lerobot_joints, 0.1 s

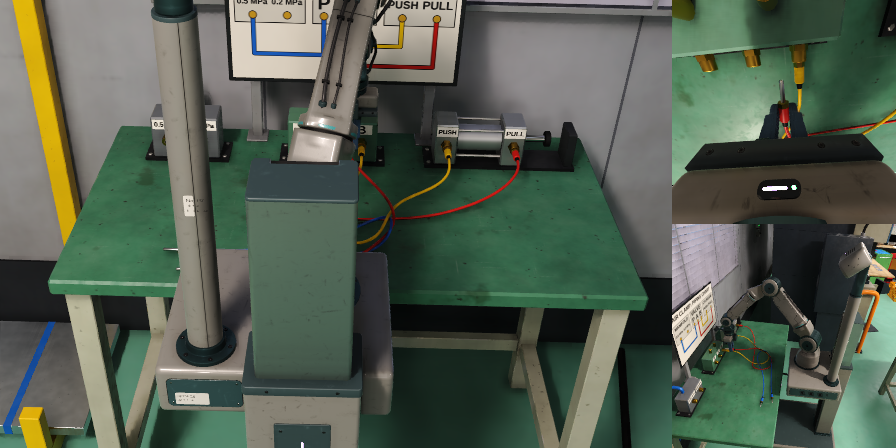R joints 18 38 15 102 -14 45 5, 567 -65 104, -3 0 -100, -1 -100 0, 14. Torso joints 530. Base. Camera -1000 -41 1008, 81 0 -58, 1 -100 2
{"j1.pos": 18.5, "j2.pos": 37.5, "j3.pos": 15.3, "j4.pos": 101.6, "j5.pos": -13.7, "j6.pos": 44.6, "j7.pos": 4.7, "grip.pos": 12, "t1.pos": 530.0, "forward.pos": 0.0, "left.pos": 0.0, "turn_left.pos": 0.0}

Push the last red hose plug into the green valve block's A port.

{"j1.pos": 14.9, "j2.pos": 40.2, "j3.pos": 14.4, "j4.pos": 102.1, "j5.pos": -14.5, "j6.pos": 41.4, "j7.pos": 8.2, "grip.pos": 0, "t1.pos": 530.0, "forward.pos": -0.2, "left.pos": 0.0, "turn_left.pos": 0.0}
